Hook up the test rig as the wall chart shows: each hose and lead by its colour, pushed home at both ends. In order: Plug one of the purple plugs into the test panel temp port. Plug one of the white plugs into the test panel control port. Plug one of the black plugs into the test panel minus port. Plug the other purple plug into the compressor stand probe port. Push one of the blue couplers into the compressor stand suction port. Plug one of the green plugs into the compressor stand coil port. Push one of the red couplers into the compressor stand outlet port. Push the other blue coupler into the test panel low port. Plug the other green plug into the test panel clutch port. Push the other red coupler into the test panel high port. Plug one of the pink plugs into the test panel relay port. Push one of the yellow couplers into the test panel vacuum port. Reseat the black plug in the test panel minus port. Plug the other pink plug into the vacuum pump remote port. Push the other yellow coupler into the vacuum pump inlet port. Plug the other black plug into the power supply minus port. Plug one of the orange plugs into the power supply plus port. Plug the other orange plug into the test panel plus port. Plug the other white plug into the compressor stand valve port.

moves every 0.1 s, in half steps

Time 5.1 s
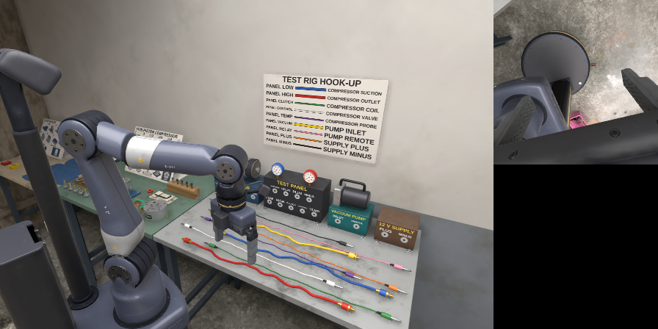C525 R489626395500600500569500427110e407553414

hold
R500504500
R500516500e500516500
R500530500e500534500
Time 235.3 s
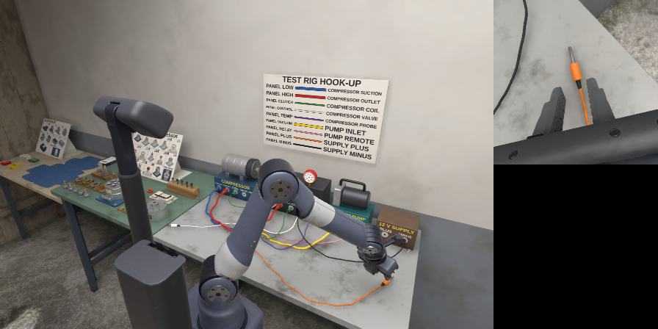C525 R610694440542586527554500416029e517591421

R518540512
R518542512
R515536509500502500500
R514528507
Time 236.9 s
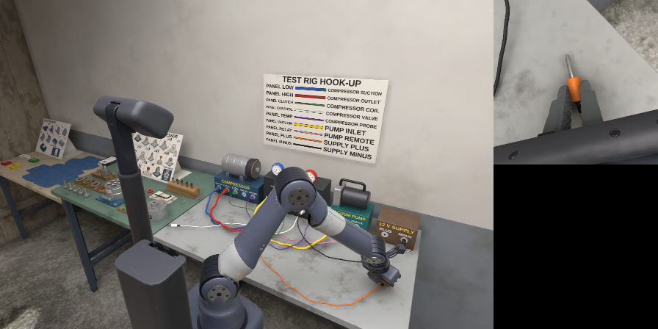C525 R616707444542587527554500416013e528598424

hold
hold
R499476503500498500500
R502452511500496500500
R507436533500488500500
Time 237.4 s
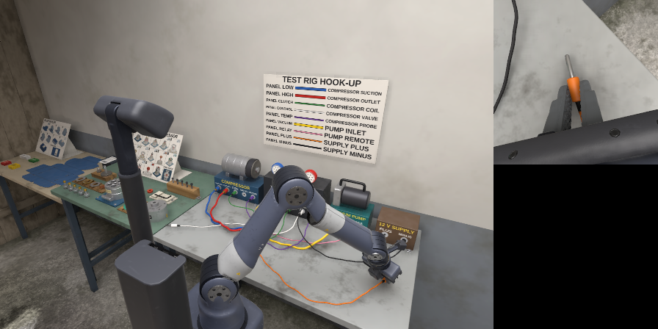C525 R616702445542587527555500416013e526597424

R511436557500478500500
R518452579500474500500
R524476592500474500500
R527498597500474500500
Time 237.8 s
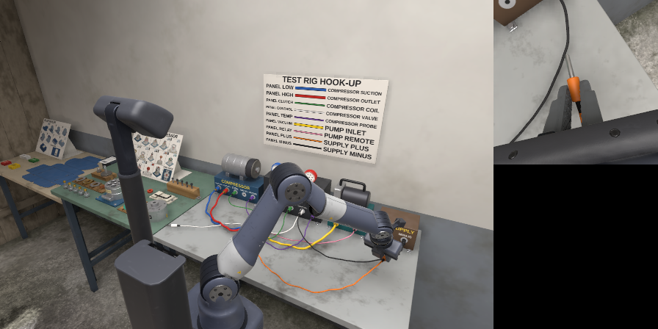C525 R620692461536587534569500427013e526598429

R528508596500472500500
R530520595500472500500
R530526588502476499500
R527524568502482499500
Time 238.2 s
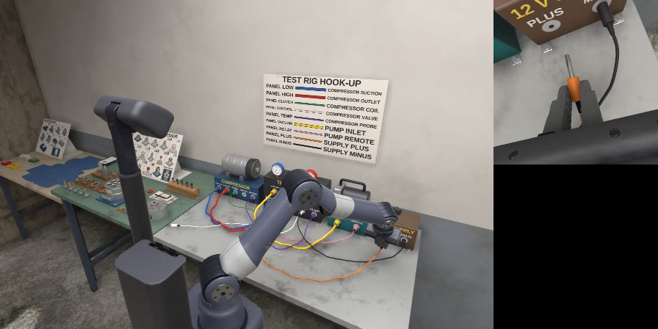C525 R627696481528587540581500442013e536607437

R521518548502488499500
R511510524502494499500
R502502506
R499498498500500500500
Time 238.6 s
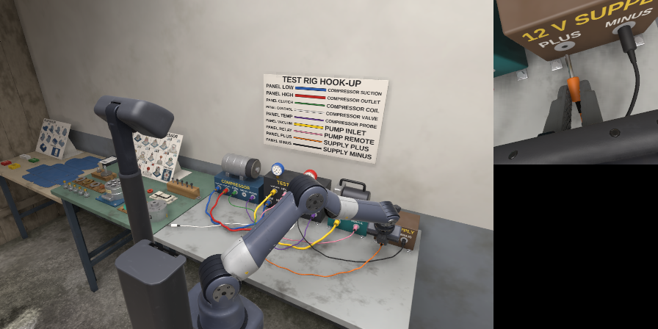C525 R630699487526587542585500447013e540612440

hold
hold
R501498502
R503498505
R504498507
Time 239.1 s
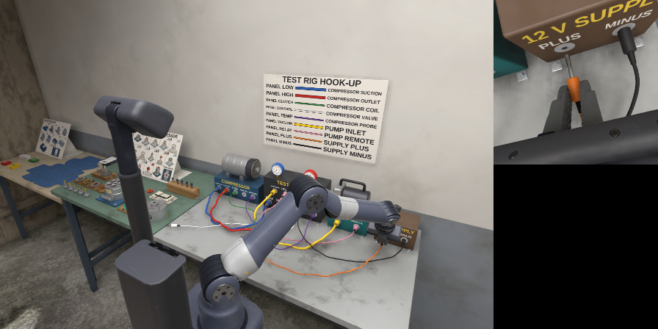C525 R630699488526587542585500447013e540613441

R503498505
R504498507
R503498508
R504496509
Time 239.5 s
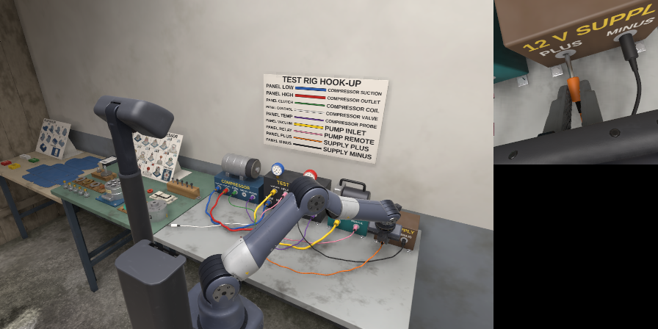C525 R631699490526587542585500447013e541614442

R505496508
R505498508
R505498508500500500500
R505498508
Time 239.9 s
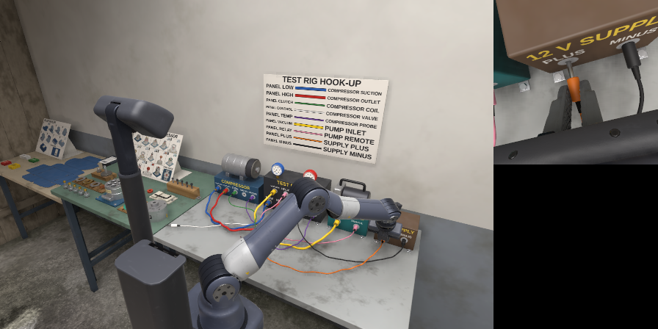C525 R633699492526587542585500447013e542616443

R505498508
R506498510
R508498512
R506498510
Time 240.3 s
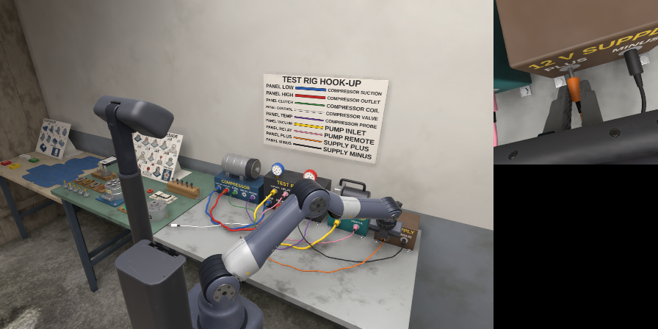C525 R634699493525587541585500447013e543618444

R506498510
R509498513
R510498515
R512500518
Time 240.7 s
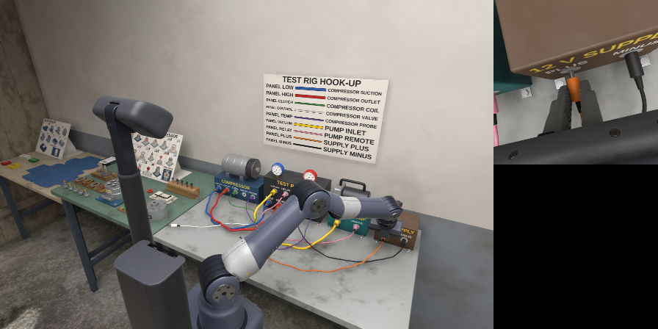C525 R634699494525588541585501447013e544619444

R514500522
R512498518
hold
R503498505
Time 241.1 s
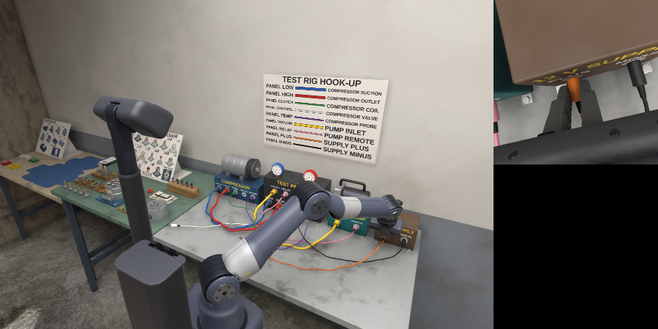C525 R635699496525588541585500447013e545620445

R500498500
R498498497
hold
hold
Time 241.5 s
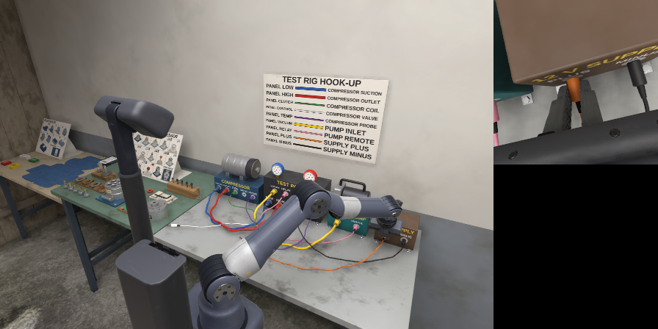C525 R635699496526587542585500447013e544619445

hold
R498498497500500500516
hold
R497498499
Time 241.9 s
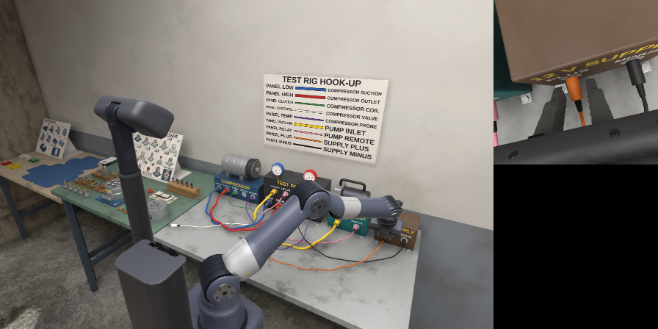C525 R635699495526587542585500447029e544619445

hold
hold
R493482493
R486460485
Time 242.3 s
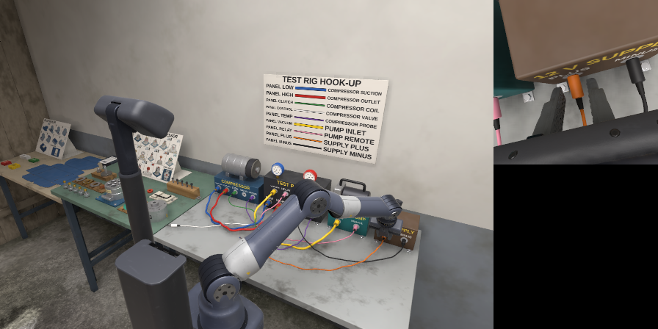C525 R635698495526587541585500447029e543618445

R472434475500492500500
R454418470500482500500
R440414470500476500500
R426418474500474500500
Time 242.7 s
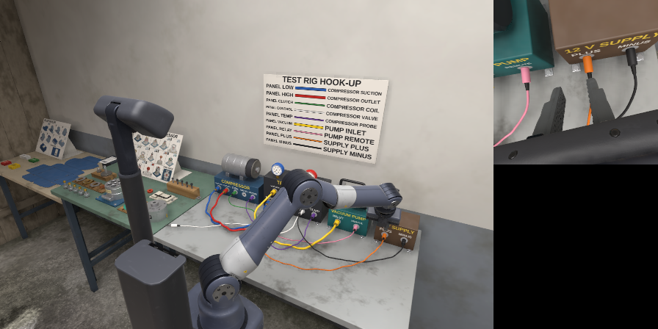C525 R624680489520587545591500459029e535607439

R415428476500474500500
R408440479500474500500
R399450484500474500500
R395456489501474502500
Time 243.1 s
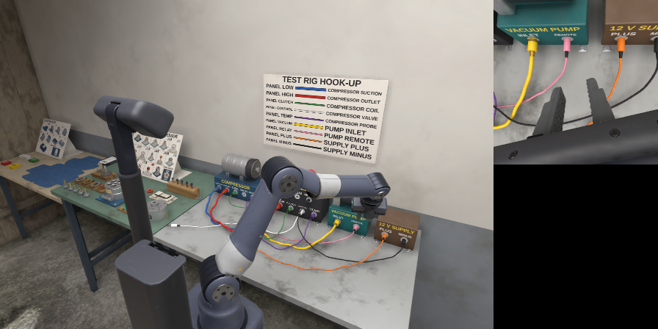C525 R604667485512587548597499477029e520594434

R393464493499474503500
R390474495498474501500
R386482497500474500500
R386486500501474502500
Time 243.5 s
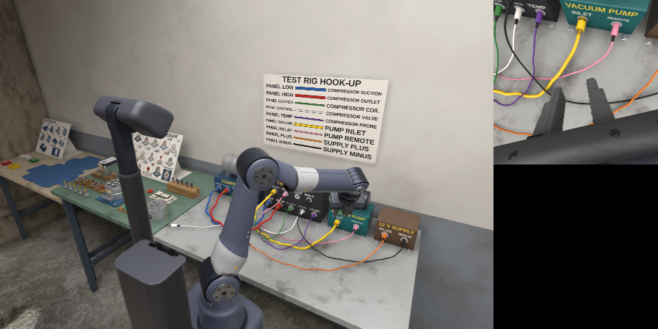C525 R580662484503587550600499496029e504586430

R387494502499474503500
R386500504498474501500
R387506506500474500500
R388510508501474502500
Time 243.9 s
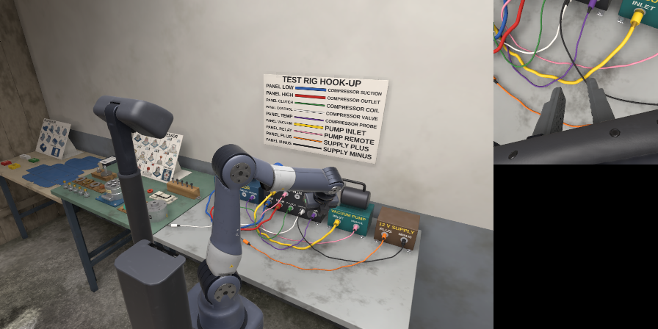C525 R556662486493587549599499515029e489582426

R389516509501472502500
R392522510498472501500
R394528513498474501500
R394534516501474502500
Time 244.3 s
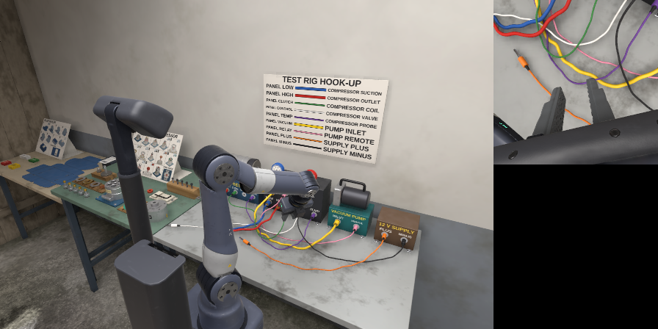C525 R533667489484587546594500534029e477580422

R399542517501474502500
R402548518501474502500
R409554521500476500500
R414562522500474500500
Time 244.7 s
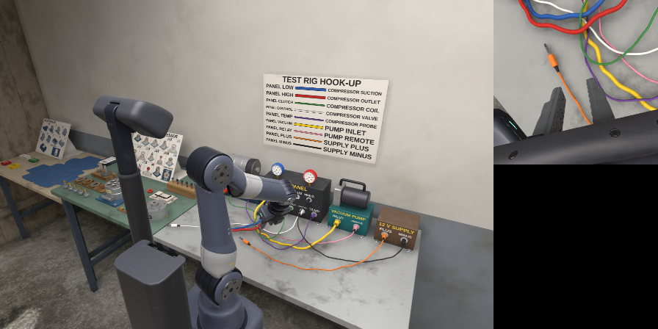C525 R512678493475587543586499551029e474580420

R424572525501474502500
R435580528501476502500
R451574524500480500500
R470560519500486500500
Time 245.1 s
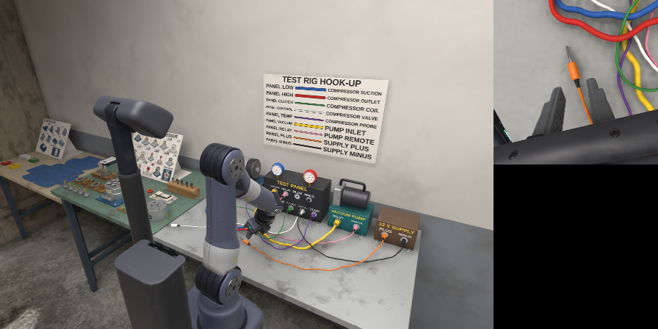C525 R499694498468587538576500565029e481581429

R486536511
hold
hold
R502500499
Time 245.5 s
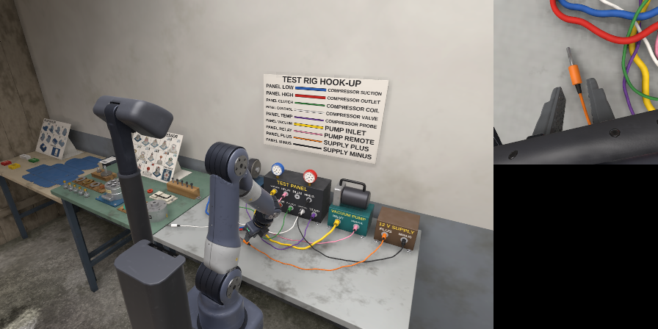C525 R498697500468587538575500566029e484582433

hold
R499504503
R493514507
R489526512
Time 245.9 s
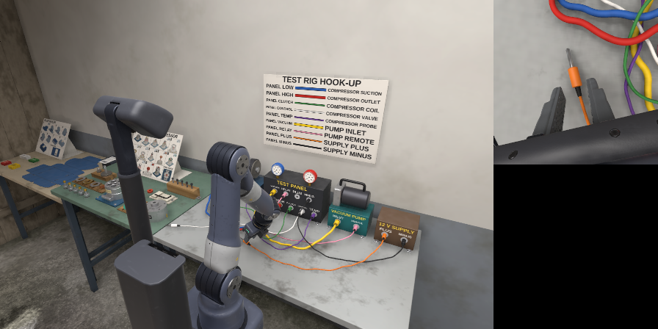C525 R497700501468587538575500566029e485582435

R487530513
R490526511
R493520507
R494514506
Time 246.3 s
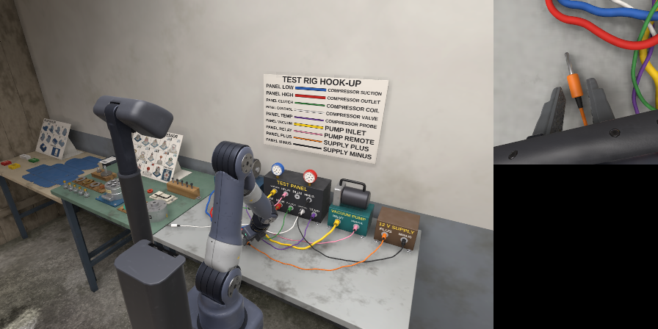C525 R495705503467587538575500566029e487584441

R496510505
R499504503
R498502501
R498502501500500500471
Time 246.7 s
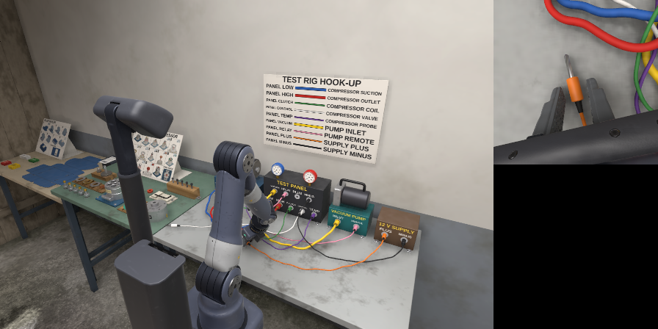C525 R494706504468587538575500566029e488584442

hold
hold
hold
hold
